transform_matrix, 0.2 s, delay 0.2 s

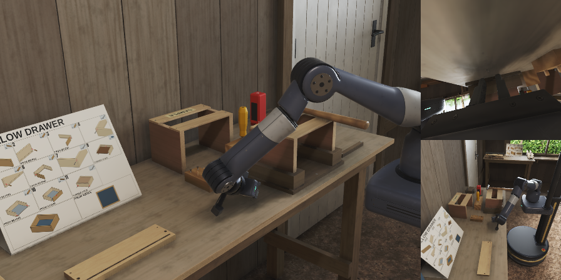R 448 304 31, 20 -79 -57, 97 25 0, 24. Base. Camera -401 1343 714, 65 -67 -36, -73 -68 -3
matrix: -0.145 0.968 0.205 0.448 0.554 0.251 -0.794 0.304 -0.820 -0.001 -0.573 0.031; gripper: 0.024
base: 0.000 0.000 0.000

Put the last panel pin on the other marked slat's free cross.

matrix: -0.150 0.966 0.212 0.447 0.551 0.260 -0.793 0.303 -0.821 -0.003 -0.571 0.026; gripper: 0.015
